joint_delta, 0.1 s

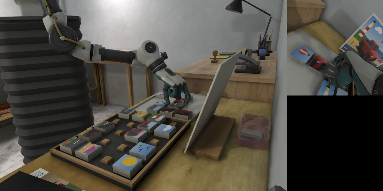R joints 6 11 72 -22 -55 60, 450 -397 32, 1 -1 -100, 64 -77 2, 48, tips 15 15 124, 24 78 126, 6 78 125, -10 40 66, -21 39 60. Torso joints 450. Base. Camera 120 -1061 292, 28 91 -29, 95 -31 -5

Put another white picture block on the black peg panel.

R503500484496515508499t500500500i500500500m500500500r500500500l499500499 B500500500
